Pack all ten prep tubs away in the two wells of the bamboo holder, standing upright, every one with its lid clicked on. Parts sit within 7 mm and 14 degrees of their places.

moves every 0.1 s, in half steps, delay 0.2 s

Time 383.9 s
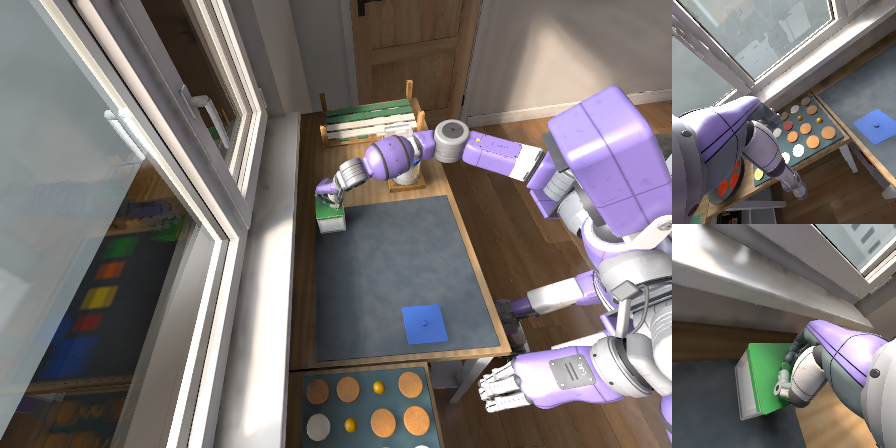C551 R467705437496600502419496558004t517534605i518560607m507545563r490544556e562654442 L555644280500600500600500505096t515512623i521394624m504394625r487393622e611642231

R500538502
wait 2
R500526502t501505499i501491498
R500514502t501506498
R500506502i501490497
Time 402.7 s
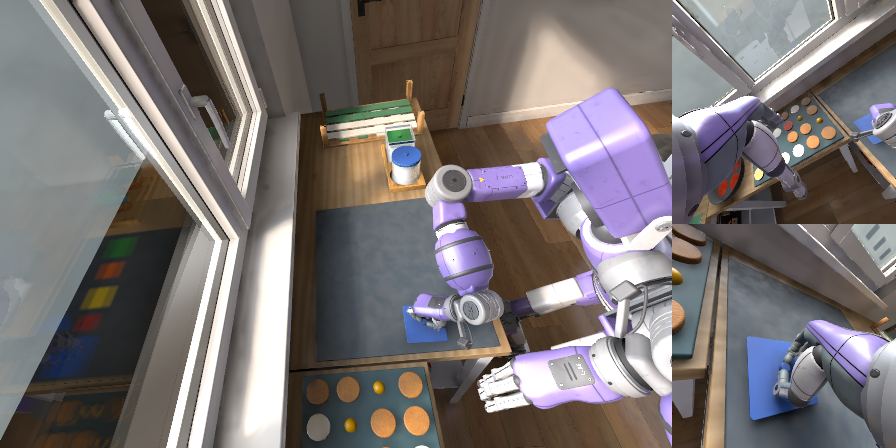C551 R533725340497600502415497553003t518533606i518560608m506543567r490541559e550651395 L555644280500600500600500505096t515512623i521394624m504394625r487393622e611642231

R500470586
R501470604
R502470616m500501498r500501499
R503470623
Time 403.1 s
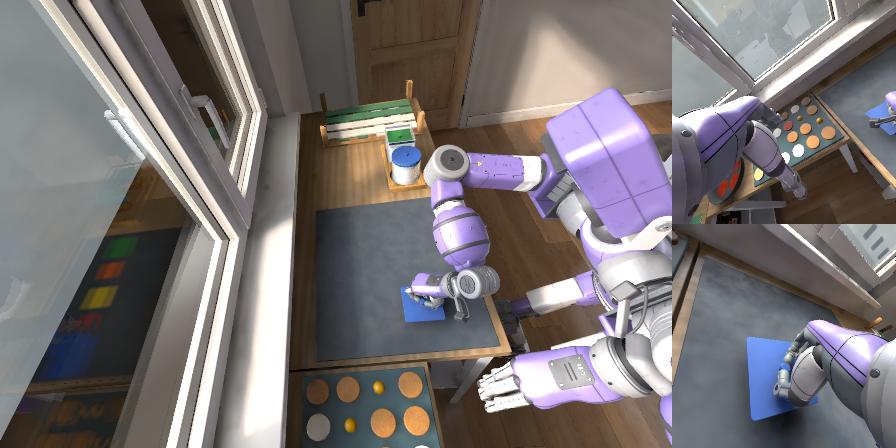C551 R533718357497600502415496553003t518533606i518560608m506543564r490542556e552645413 L555644281500600500600500505096t515512623i521394624m504394625r487393622e611642231

R503472623500502500500e553476626
R503472625e568480627
R501470622e579488619
R501470622e591506619
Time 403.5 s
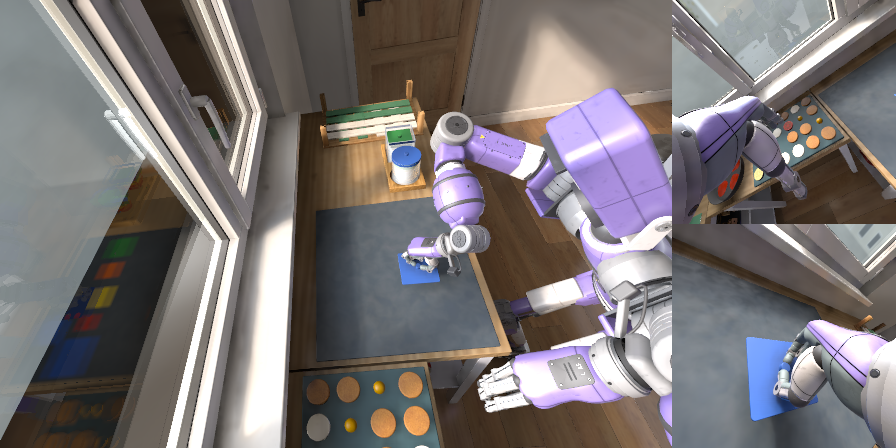C551 R534712383497600501415497553004t518533606i518560608m506544563r490543556e563641440 L555644281500600500600500505096t515512623i521394624m504394625r487393622e611642231

R503472625e602534615
R503472625e611544602
R501470624e616552587
R503470625e620556574
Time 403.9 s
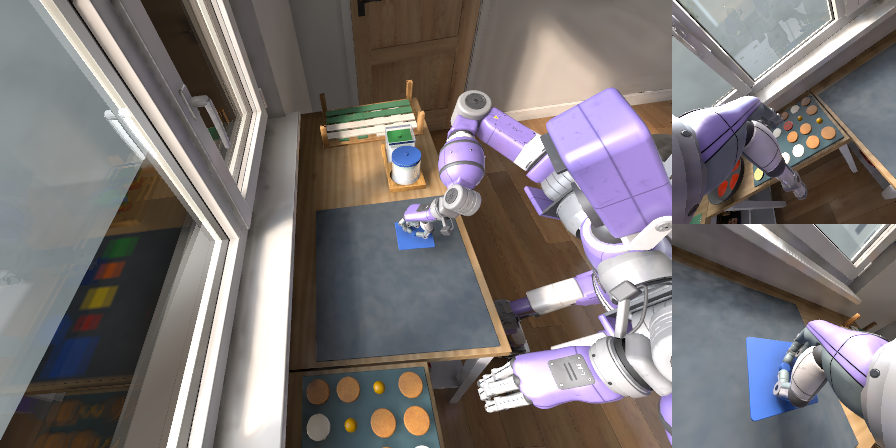C551 R534706409497600501415497553004t518533606i518560608m506544563r490543556e585646464 L555644281500600500600500505096t515512623i521394624m504394625r487393622e611642231

R503472627e616556556
R503472627502502500500
R503472623
R501472622
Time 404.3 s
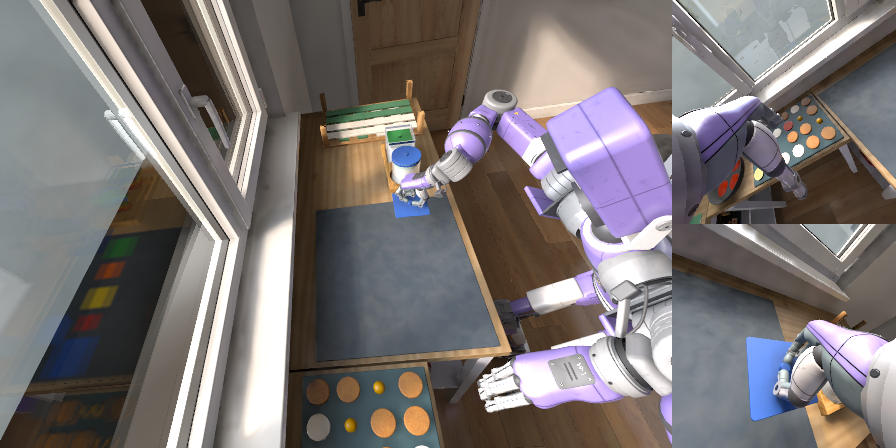C551 R535700435497600501416497554004t518533606i518560608m506544563r490543556e609657476 L555644281500600500600500505096t515512623i521394624m504394625r487393622e611642231

R503472625
R503474625
R503478625
R501482624
